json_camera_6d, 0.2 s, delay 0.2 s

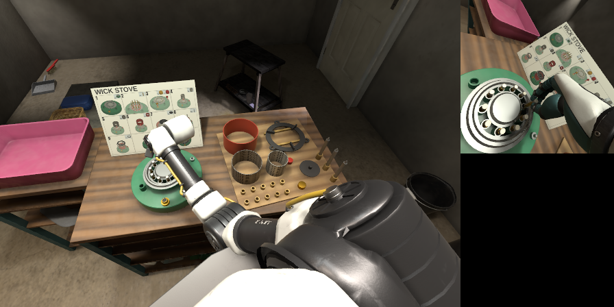R -242 -8 804, -3 56 83, -76 -55 34, 0, tips 15 39 124, 24 55 125, 6 53 125, -10 43 56, -22 42 51. Base. Head -39 52. Camera 775, 0 -62 -79
{"arm": {"position": [-0.242, -0.008, 0.804], "rotation": [-0.648, 0.622, -0.439, -0.761, -0.551, 0.342], "gripper": 0.000, "thumb": [0.015, 0.039, 0.124], "index": [0.024, 0.055, 0.125], "middle": [0.006, 0.053, 0.125], "ring": [-0.010, 0.043, 0.056], "little": [-0.022, 0.042, 0.051]}, "base": [0.000, 0.000, 0.000], "head": [-0.674, 0.901]}

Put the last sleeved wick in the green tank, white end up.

{"arm": {"position": [-0.242, -0.002, 0.813], "rotation": [-0.648, 0.622, -0.440, -0.761, -0.551, 0.343], "gripper": 0.000, "thumb": [0.018, 0.049, 0.121], "index": [0.022, 0.046, 0.122], "middle": [0.007, 0.052, 0.124], "ring": [-0.010, 0.043, 0.055], "little": [-0.022, 0.042, 0.051]}, "base": [0.000, 0.000, 0.000], "head": [-0.673, 0.901]}
